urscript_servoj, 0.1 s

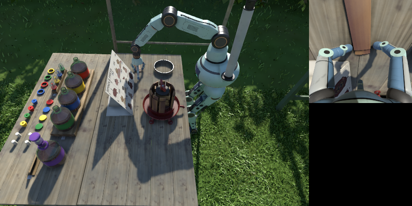R joints 5 61 77 0 38 -162, 570 -52 15, -3 -1 -100, -92 39 2, 107, tips 0 -31 146, 37 21 147, -96 55 128. Torso joints 300. Base. Camera 415 1180 1165, 0 -61 -79, -100 -3 3
servoj([0.0830, 1.0580, 1.3354, -0.0019, 0.6696, -2.8220])
rq_move(63)
set_thumb([0.000, -0.031, 0.146])
set_index([0.037, 0.021, 0.147])
set_middle([-0.096, 0.055, 0.128])
set_torso([0.300])
set_base([0.000, 0.000, 0.0000])

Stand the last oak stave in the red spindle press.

servoj([0.0839, 1.0577, 1.3361, -0.0016, 0.6683, -2.8228])
rq_move(64)
set_index([0.035, 0.020, 0.147])
set_middle([-0.097, 0.056, 0.127])
